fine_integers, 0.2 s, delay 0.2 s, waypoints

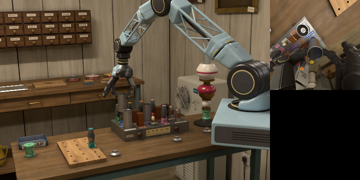R 752 -428 231, 6 1 -100, 100 2 6, 42, tips 0 -34 175, 30 95 176, 0 32 177, -30 108 170. Base. Camera 44 1346 669, 33 -92 -21, -94 -33 -3
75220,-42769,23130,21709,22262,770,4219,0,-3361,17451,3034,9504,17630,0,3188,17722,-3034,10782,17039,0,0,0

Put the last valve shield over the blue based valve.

75220,-42769,18330,21693,22249,741,2722,0,852,15495,3034,9583,17577,0,-2980,13917,-3034,10843,17008,-2,-2,-1
